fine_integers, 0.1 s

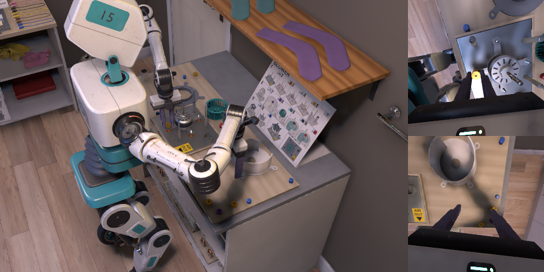R 380 -330 945, 0 0 -100, -11 -99 0, 91. L 292 83 864, 0 0 -100, 100 -9 0, 26. Base. Camera -227 -1247 2142, 34 64 -69, 89 -46 0
38001,-32981,94529,-31356,1728,-43,9053,29158,8293,86414,23169,21170,34,2562,0,0,0

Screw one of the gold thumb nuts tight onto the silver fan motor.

38028,-32949,94573,-31356,1729,-43,9053,29184,8308,86233,27533,15054,21,32,-25,3,-4
